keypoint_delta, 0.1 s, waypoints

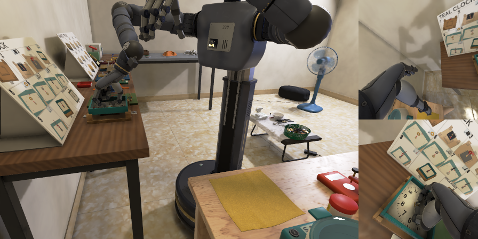R -256 273 732, 0 100 0, -94 0 -34, 8, tips 17 31 106, 19 64 109, 7 45 69, -10 41 63, -22 41 56. L -35 14 525, 0 100 0, 69 0 72, 96, tips 15 12 123, 21 -106 124, 4 -106 125, -13 -107 122, -28 -104 102. Base. Camera 1166, 1 40 92, 100 -2 0

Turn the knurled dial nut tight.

R500499500495500499504500502t489503500i510495500m500500499r500500500l500500500 L500500500 B500500500
